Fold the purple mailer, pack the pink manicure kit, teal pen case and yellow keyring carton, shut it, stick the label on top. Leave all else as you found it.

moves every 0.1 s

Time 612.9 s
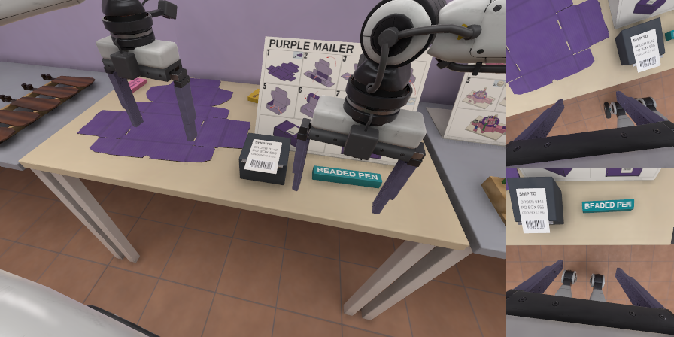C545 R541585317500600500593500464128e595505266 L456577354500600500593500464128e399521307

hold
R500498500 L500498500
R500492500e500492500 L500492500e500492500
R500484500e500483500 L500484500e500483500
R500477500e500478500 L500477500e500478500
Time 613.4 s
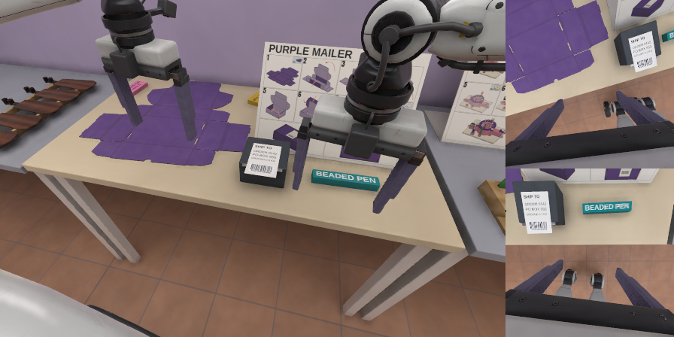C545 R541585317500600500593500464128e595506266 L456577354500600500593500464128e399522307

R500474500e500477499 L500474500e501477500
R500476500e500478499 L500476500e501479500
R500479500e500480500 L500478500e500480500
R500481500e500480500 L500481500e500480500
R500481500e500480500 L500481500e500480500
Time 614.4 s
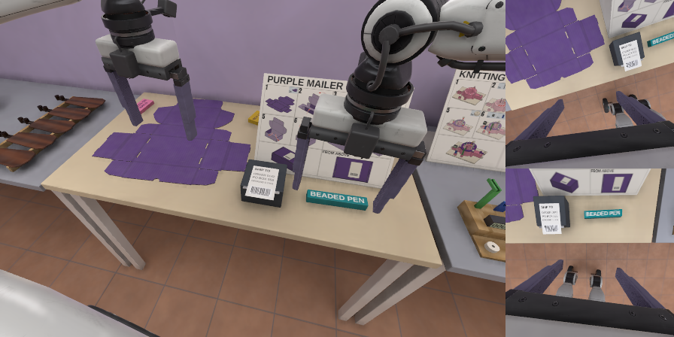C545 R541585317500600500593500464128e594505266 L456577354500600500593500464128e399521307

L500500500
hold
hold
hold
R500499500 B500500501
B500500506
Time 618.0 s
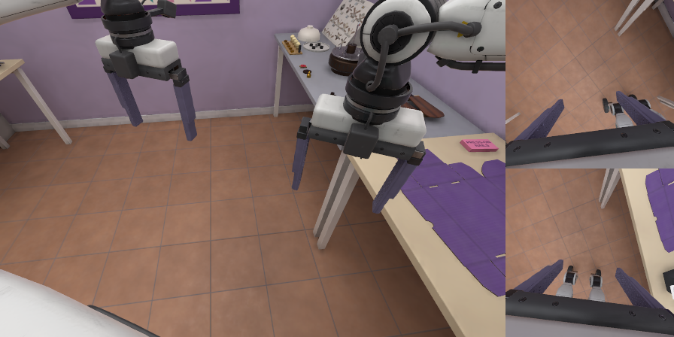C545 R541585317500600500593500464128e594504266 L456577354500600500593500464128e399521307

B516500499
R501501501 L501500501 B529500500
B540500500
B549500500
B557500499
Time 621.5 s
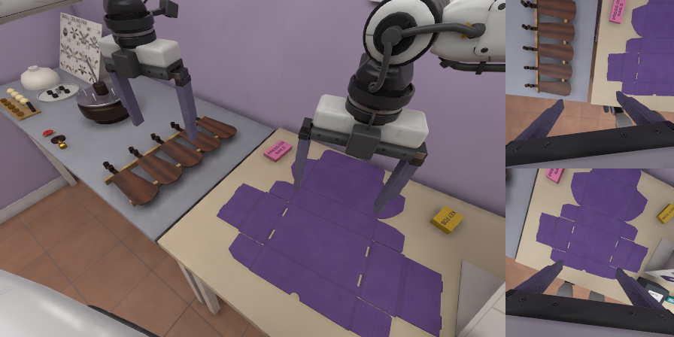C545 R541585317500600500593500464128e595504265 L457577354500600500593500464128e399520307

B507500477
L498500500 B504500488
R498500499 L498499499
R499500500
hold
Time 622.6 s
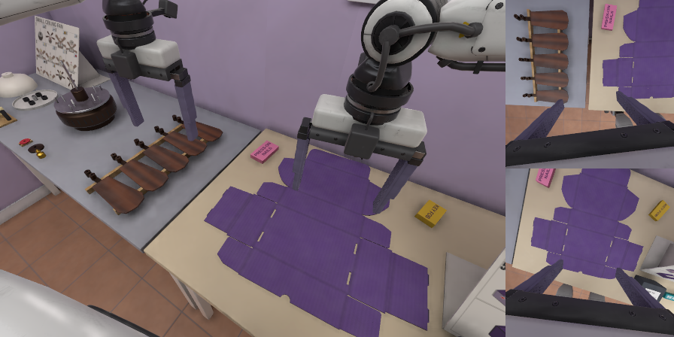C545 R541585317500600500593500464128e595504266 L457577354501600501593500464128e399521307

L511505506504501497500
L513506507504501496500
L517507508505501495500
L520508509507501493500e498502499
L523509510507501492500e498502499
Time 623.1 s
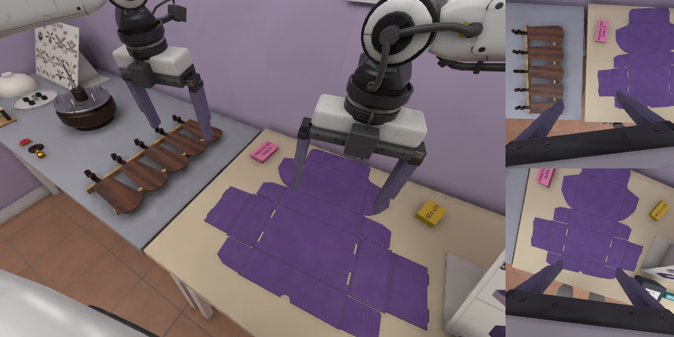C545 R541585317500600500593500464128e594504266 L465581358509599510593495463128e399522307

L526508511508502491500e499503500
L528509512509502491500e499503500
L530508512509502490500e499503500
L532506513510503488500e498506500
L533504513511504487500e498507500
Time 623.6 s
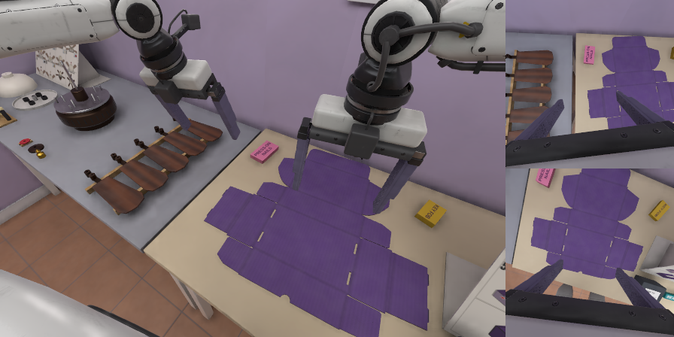C545 R541585317500600500593500464128e594504266 L481585365527593525589486457128e399524308

L533502513511504486500e497507499
L533500513512504485500e497508499
L534498512513505484500e495509498
L533495510514506484500e495510498
L531491508515508484500e494511497
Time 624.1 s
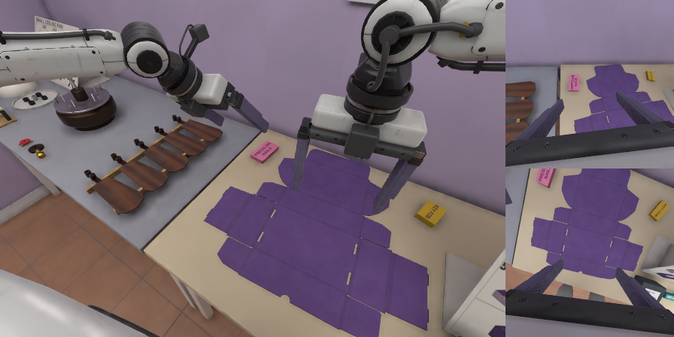C545 R541585317500600500593500464128e595504266 L499585372553575541579474445128e398528308

L530487507517510484500e493510496
L528484504520512484500e495511497
L524481501523514486500
L519478498528517489500
L515478494535519492500
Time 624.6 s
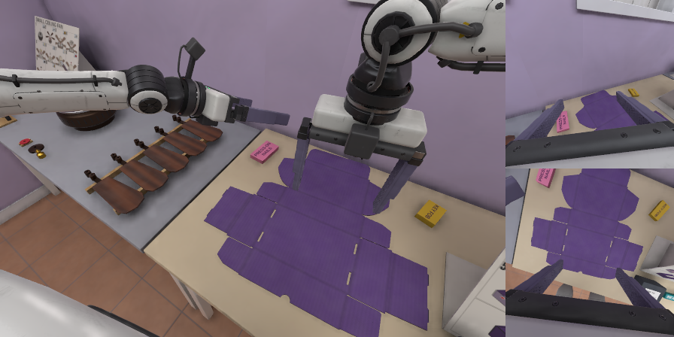C545 R541585317500600500593500464128e595504266 L513576373579540546556484418128e395534306

L509480488541521496500
L503485481546523500500
L500491474550523503500
L498500466551523506500
L498506459552524507500e495511494
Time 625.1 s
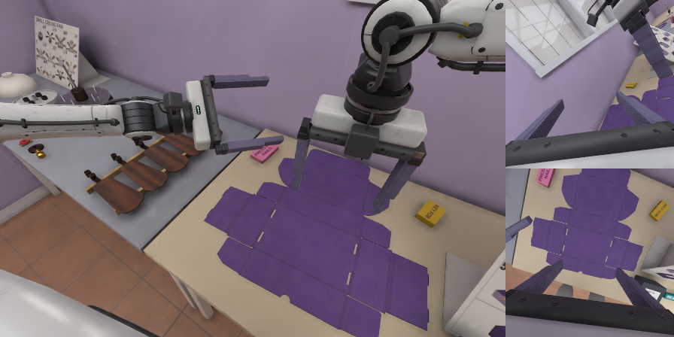C545 R541585317500600500593500464128e595504266 L516570361596508527517561422128e392540303

L499510451553527507500e497511496
L499515443553529506500e499508498
L498517438554531504500
L497518435554534502500
L494520435554537500500
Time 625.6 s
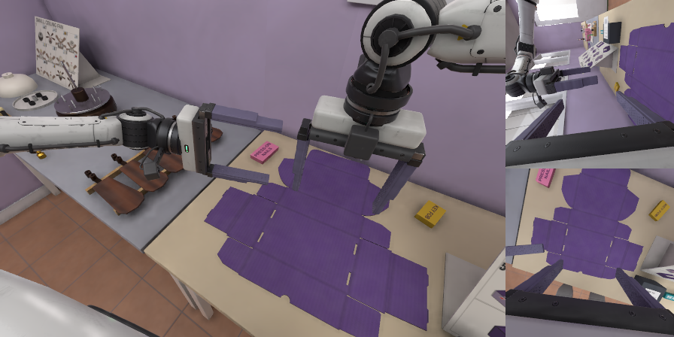C545 R541586317500600500593500464128e595505266 L514578330597514481488598513128e391544302

L491521439553539498500
L487522445552540496500
L483523453550542494500e511494511
L480523464548543493500e512490512
L477523475545543493500
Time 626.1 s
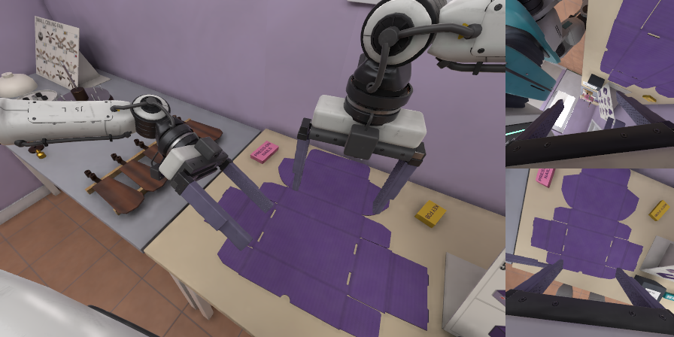C545 R541585317500600500593500464128e594504266 L506590303568547444537544582128e395542306

L476523485542542494500
L475521495538541495500
L476519505535539497500
L477516512532537498500e512488508
L479513517529535499500
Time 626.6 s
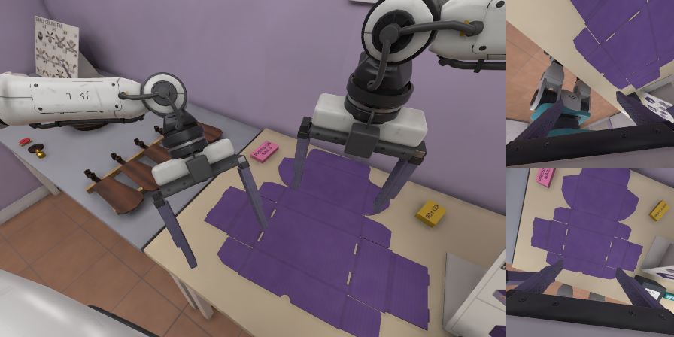C545 R541585317500600500593500464128e594504266 L494600301535579450587492549128e400537310

L481509521526533501500
L484505523523530502500
L486502524520527503500
L488499523518524504500
L490497522516521504500
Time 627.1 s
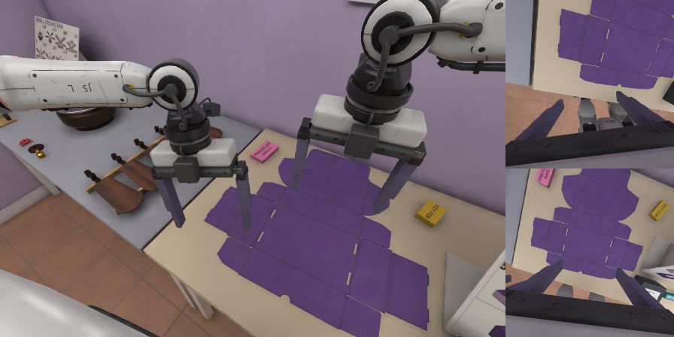C545 R541585317500600500593500464128e595504266 L484604314509597479598487483128e405533313

L493497520514517503500
L494496517511514503500
L495496514509512503500
L497497510507509502500
L498498506505505502500
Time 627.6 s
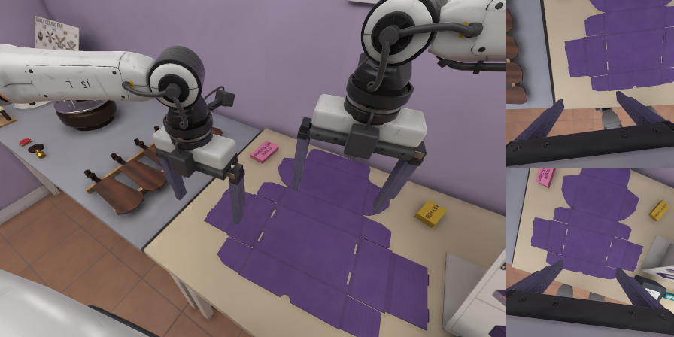C545 R541585317500600500593500464128e594504266 L481602322501600498590498456128e406531314

L499499503502502501500
hold
L500500501500500500500
hold
hold
R505505493500501500460 L500506500500500500460
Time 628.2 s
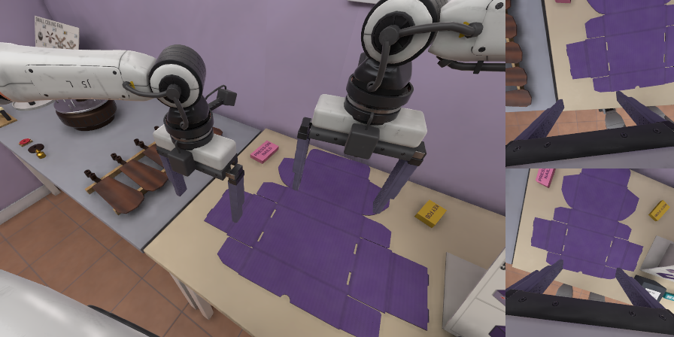C545 R541585317500600500593500464128e594504266 L481601323500600500589500454128e407531314

R511511485500501500460 L500512499500500500460
R517516479500502500460 L501514499500500500460
R521520475500502500460 L501514500500500500460
R524524470500502500460 L500519500500500500460
R526527467499502500460e527505479 L500523500500500500460
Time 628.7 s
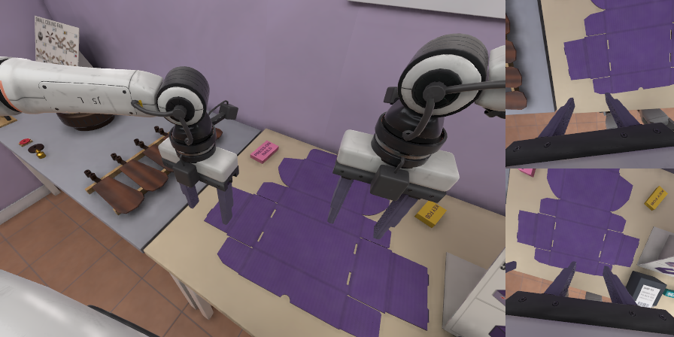C545 R551594305500600501592500461056e606506259 L481609323500600500589500454065e407534315

R527530465499503500460 L500524499500500500460
R527532465500503500464 L500524500500500500460
R526535466500502500500 L500524500500500500475
R525536468499502500500 L500523500
R523537471499502500500 L500523500
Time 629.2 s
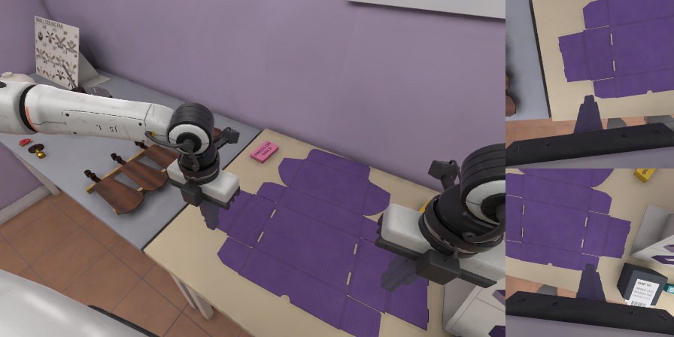C545 R564610288500600501591500458000e620513247 L481621323500600499589500454000e408540316

R520538474500502500500e519527483 L500522500
R516536479e519536484 L500518500
R513532485500501500500e513534488 L500514500
R509526490e506522494 L500513500
R505521494500501499500e503518498 L499512500
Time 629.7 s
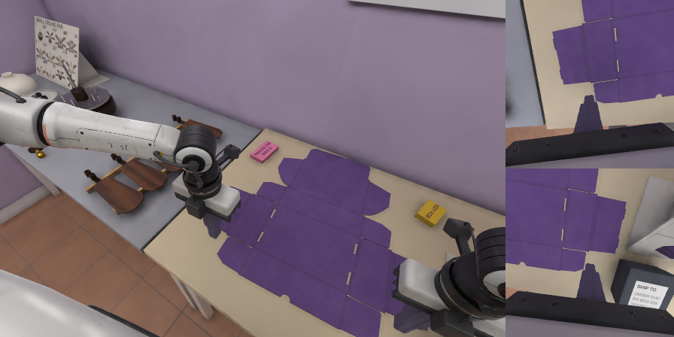C545 R573631277499600500589501455000e628528239 L481632323500600500589500454000e409544316

R502511498 L500507500
hold
R500500500
hold
R500502500 L500501501
R499509502 L500508503
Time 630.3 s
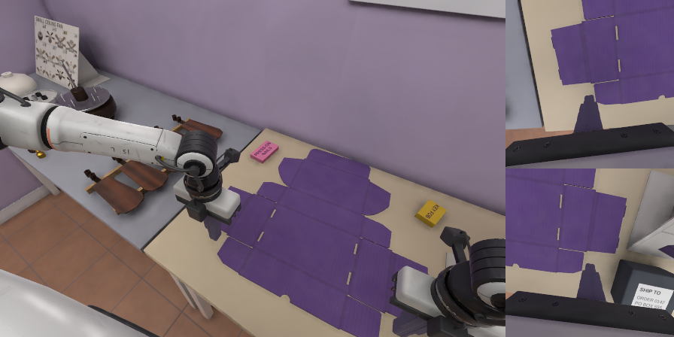C545 R574634276500600500589500454000e629531239 L481634323500600500589500454000e410544316

R499517503 L500516504
R499519502 L500519503501500500500
R499517501e500515502 L500517500
R499513501e501515499 L500513499e502502501
R500509501e500513499 L501509500
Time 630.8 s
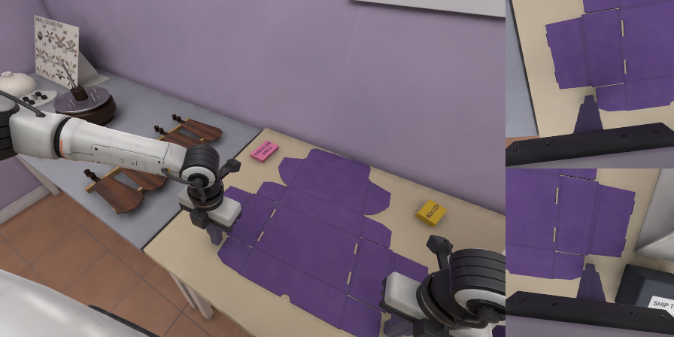C545 R573642277500600500589500454000e628538242 L481642324500600500589500454000e412548317

R498505502 L503505500
R496503501 L504504497
R494503502 L505501498
R493502503 L505500497
R493499503 L503497499
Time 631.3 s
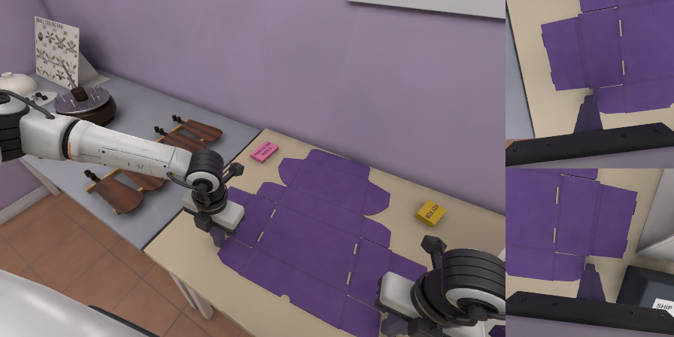C545 R572643278501600500589499455000e627539243 L483644324499600501589501454000e414549318

R495495502 L501493499
R496490502 L502489499
R496485502 L504486498
R494483504501500503500 L506483497499500498500
R491481505501500504500 L509481495498500496500
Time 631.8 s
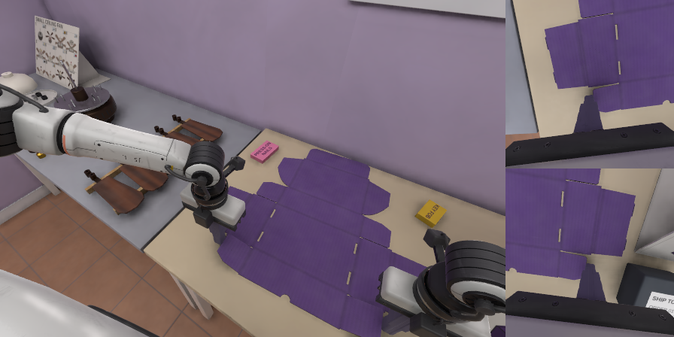C545 R571638278500600500589500454000e628537242 L484638323500600501589501455000e413546317

R486479507503500505500 L513479493497500495500
R482479509504500506500 L517479491497500494500
R477481512504500507500 L523482488496500493500
R473485514504500508500 L527485486496500492500
R469491517504500508500e493499512 L530491484496500492500
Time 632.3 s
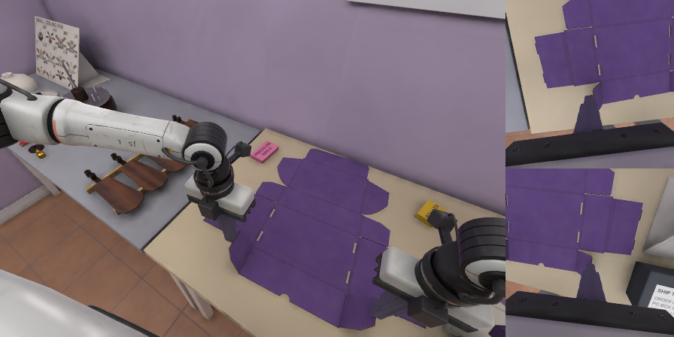C545 R562627283490599505588511454000e628534242 L493627318510599495589489455000e413544318

R468496517504500508500e492501515 L531496485496500492500e511502505
R469503516504500508500 L530503484496500492500
R471511515504500508500 L528511485496500493500
R476518513504500507500 L524519488496500493500
R482522510504500507500 L519522491497500493500
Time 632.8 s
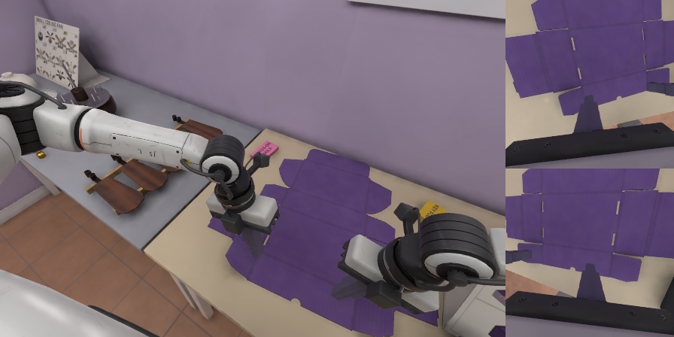C545 R546631291477597512586526456000e623539250 L509631310523597488586474456000e420549320

R488523506 L512522494498500495500
R493520503502500502500 L507520496
R496517502501500501500 L504518498
R498514500 L502514498
R500507500 L500507500
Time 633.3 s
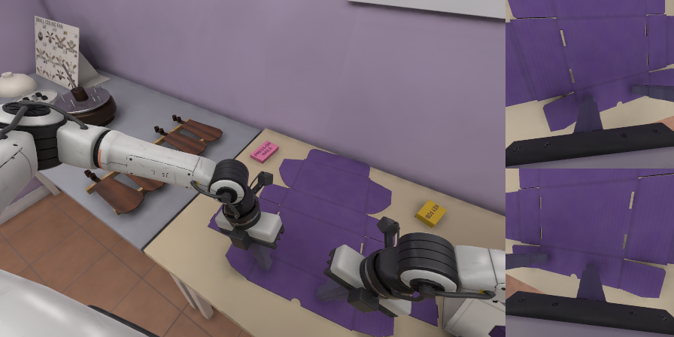C545 R542642293473595514585531456000e621547252 L513641308527595486585470457000e422555320

R500502500
hold
L500500500
R502499499 L500498500
R512494496499498498500 L498486501502498504500
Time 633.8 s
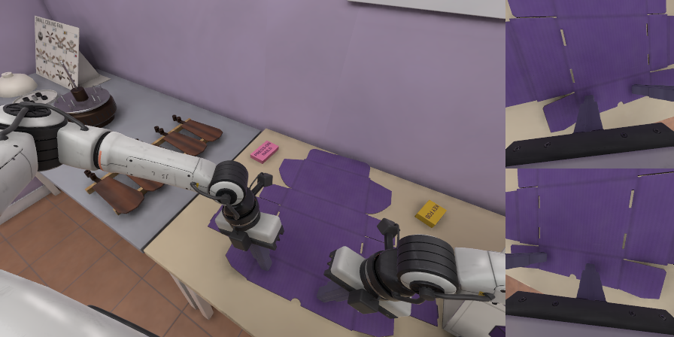C545 R542642293473595514585531456000e621547251 L513642308527595486585470457000e422555320

R523486493498497495500 L494473503504496508500
R529475490496497492500 L488463510506497511500
R533467490495497490500e506468492 L483462521506498513500e509470507
R538466500494498489500 L486473538505499511500e509476505
R543471513494499489500 L492486553503500508500e511485504
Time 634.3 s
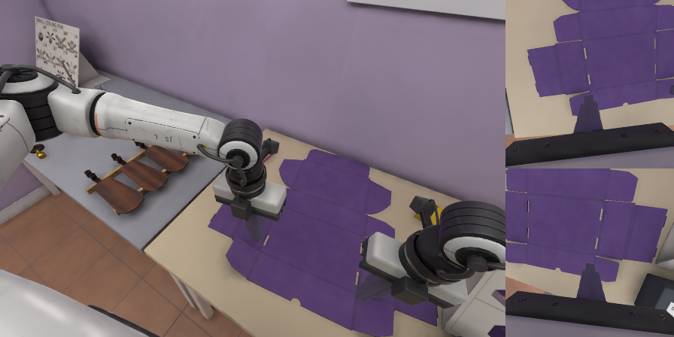C545 R561627291489599506590513459000e625534246 L506625321508600497591491459000e426544323

R546483527495500491500 L497495561502500506500
R547494536497500494500 L499498563502500505500
R548499540498500495500 L501503563502500504500
R547502540498500496500e492501513 L503509562502500503500
R544508541499500497500 L504516557502500502500
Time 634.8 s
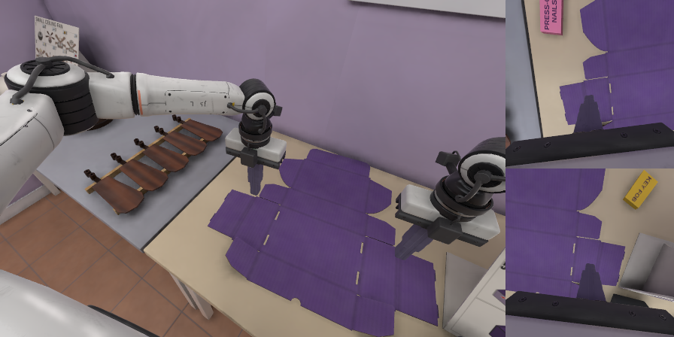C545 R584624308498600500591502459000e623531249 L506625351501600499591499459000e437542325

R542514541500500497500 L505520550
R536520537 L504525538
R529523531 L503526526
R519526521 L502524515
R510526511 L502521507
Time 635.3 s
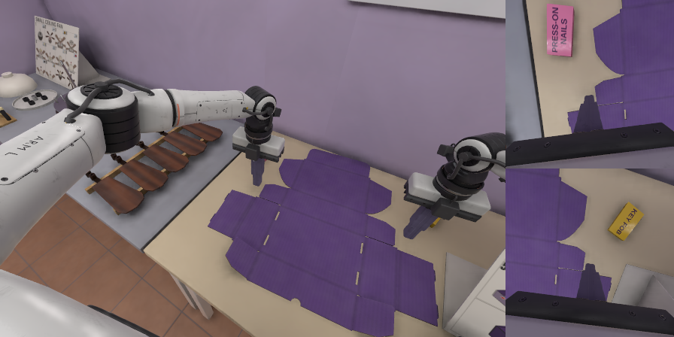C545 R601634326499600499591500459000e616540258 L507637369500600499591499459000e450550325

R503522505 L501517502
R501518502 L501513501
R499513501 L501509500
R499510500 L503506499
R498506501 L504502498
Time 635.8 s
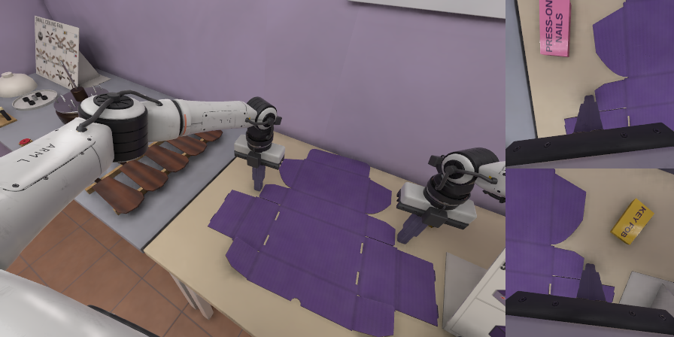C545 R602643327500600500591500459000e614546260 L508644370500600500591500459000e453554324

R496503502 L504500498
R494503503 L503499499
R493502503 L502497500
R493499503 L502494500
R495495502 L502491500
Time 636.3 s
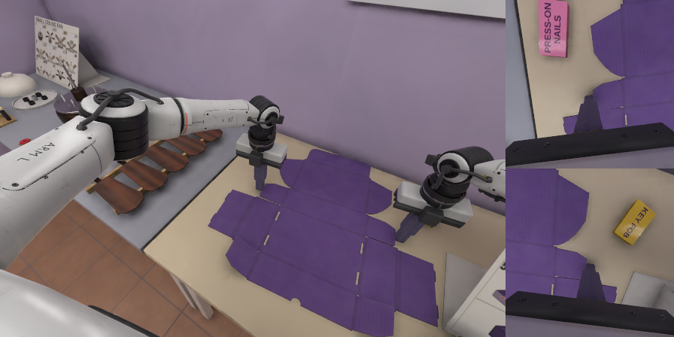C545 R600643328501600500591499459000e613546261 L509642369500600500591500459000e453553324

R496490501 L503487498
R496486502 L505485497499500499500
R494483503501500502500 L508483496499500497500
R491481504502500504500 L512481495498500496500
R486479506502500505500 L516481492497500495500
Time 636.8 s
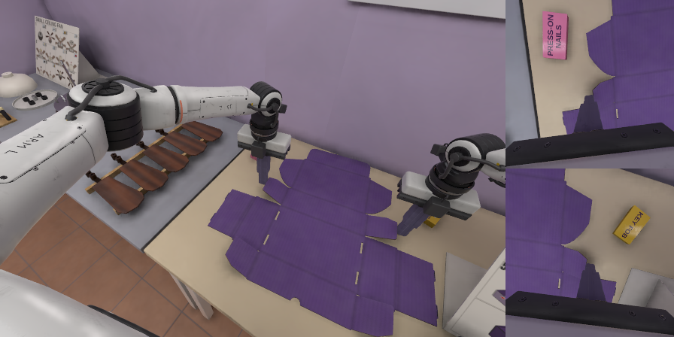C545 R598635329498600501591502458000e615542260 L512633368503600499591497459000e452549325

R482479508502500506500 L520482490497501494500
R477481511503500507500 L524485488497501493500
R472485513504500508500e498494503 L527490487497500492500
R468491515504500508500 L530496486496500492500
R466499515504500508500 L531502485496500493500
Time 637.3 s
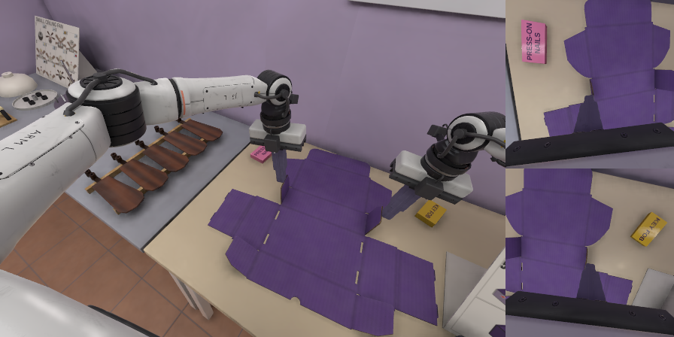C545 R585625335486599507590516459000e614538261 L526625362516599494590483460000e453547325

R467508515503500508500 L530510486496500493500
R470516514503499507500 L528516487496500493500
R474521512503500507500 L522522490497500494500
R480523509503500507500 L515526493498500495500
R487523506503500505500 L510525495498500496500
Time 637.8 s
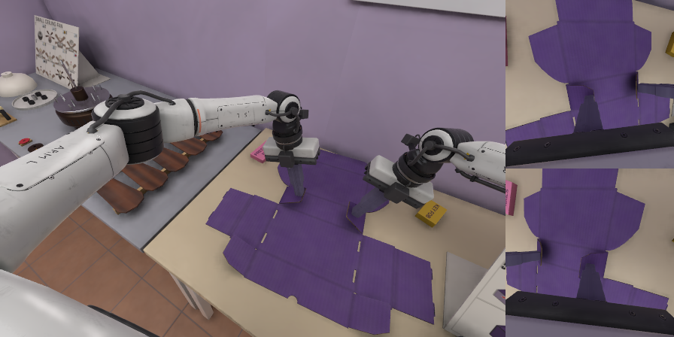C545 R572633341474596511587528460000e609546264 L537633357526596488587471461000e458554323

R492521504 L507521497
R496517502 L505516498
R499514500500500500500 L502513499
R500508500 L500508500
hold
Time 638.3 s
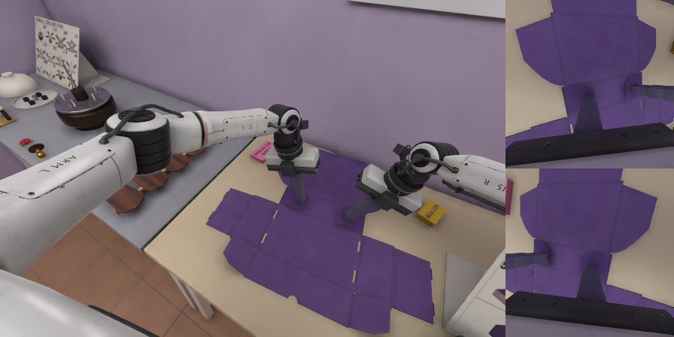C545 R570640342472595513587531461000e607551265 L540640356528595488587469461000e461558322

R501505499
hold
R501504499 L498503501
R504500498499500498500 L492494504502500504500
R508495496498500497500 L484483507503500507500
R511491495497500496500 L478469510504500510500
R509488495498500496500 L475462507505500511510
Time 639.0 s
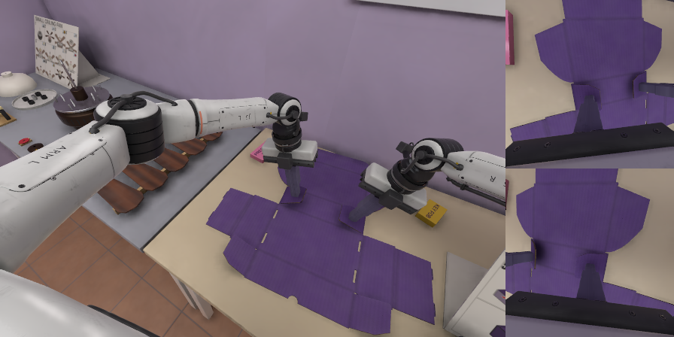C545 R572639341475596512587528460000e608549265 L535635357522597491589476460000e459552323

R509485496498500496500 L475467491506500509509e478470507
R510484495498500495500 L473477473506500507517
R511482496498500494500 L474485459506500504500
R511482495497500494512 L475492451506500502519
R510482498496500495500 L476495448505500501500
